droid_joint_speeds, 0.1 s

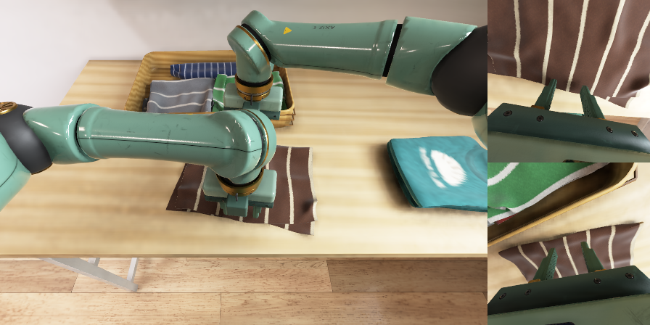R joints 104 8 -102 71 -112 96 -139, 564 -19 826, -5 0 -100, -14 -99 1, 47. L joints 87 15 -88 115 110 -116 130, 391 4 805, 3 -1 -100, -13 -99 1, 46. Torso joints 214. Base. Head 0 54. Camera 195 0 1236, 58 0 -81, 0 -100 0

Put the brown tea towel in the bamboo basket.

[-0.12, -0.03, -0.02, -0.09, -0.03, -0.09, 0.11, 0.58, -0.03, -0.03, -0.01, -0.08, 0.05, -0.02, -0.16, 0.58, 0.000, 0.000, 0.000, 0.00, 0.00, 0.00]
